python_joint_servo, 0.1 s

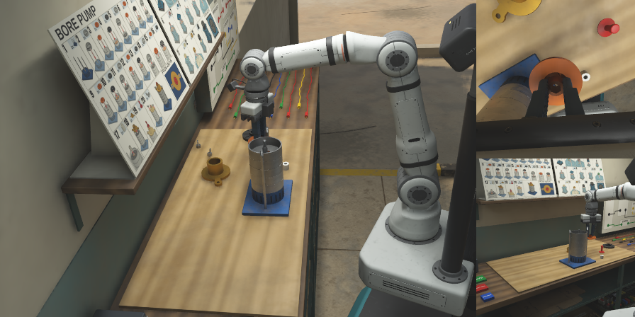R joints -18 7 93 0 80 -160, 496 140 151, 0 0 -100, -4 -100 0, 18. Torso joints 280. Base. Camera -178 1280 871, 48 -71 -51, -86 -51 -9
arm.servo_j([-0.309, 0.123, 1.625, 0.002, 1.394, -2.790])
arm.gripper.move(0.018)
torso.move(0.280)
base.move(0.000, 0.000, 0.000)

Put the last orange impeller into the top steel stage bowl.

arm.servo_j([-0.309, 0.054, 1.631, 0.002, 1.458, -2.816])
arm.gripper.move(0.000)
